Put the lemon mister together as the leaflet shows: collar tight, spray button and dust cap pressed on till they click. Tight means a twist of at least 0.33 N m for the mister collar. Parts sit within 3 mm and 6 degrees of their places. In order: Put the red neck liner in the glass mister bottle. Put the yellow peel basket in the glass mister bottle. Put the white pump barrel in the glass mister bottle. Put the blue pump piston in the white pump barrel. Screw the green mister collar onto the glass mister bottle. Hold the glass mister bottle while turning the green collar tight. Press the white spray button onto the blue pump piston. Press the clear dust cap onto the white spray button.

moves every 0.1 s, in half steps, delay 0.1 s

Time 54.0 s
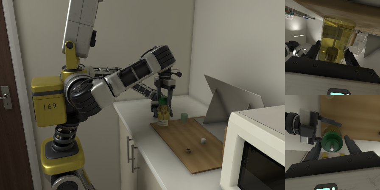C517 R530595519500600500575500434070e520530449 L531612514511514402599500511068e461571577

R500500500500392500500
R500500500500390500500
R500500500500390500500
R500502500500392500500e504512499
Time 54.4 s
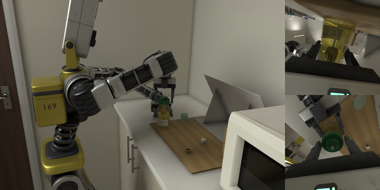C517 R530595520500600500599500511070e522534448 L531612514511514402599500511068e461571577

R500502500500392500500
R500500500500392500500
R500500500500392500500
R500500500500390500500
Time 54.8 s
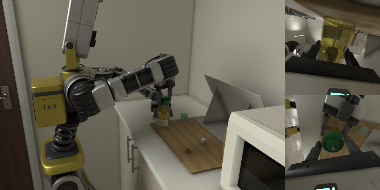C517 R530595520500600500560499580070e523537448 L531612514511514402599500511068e461571577

R500500500498390501500
R500500500498394501500
R498500501500406500500e501504502
R500500500500422500500
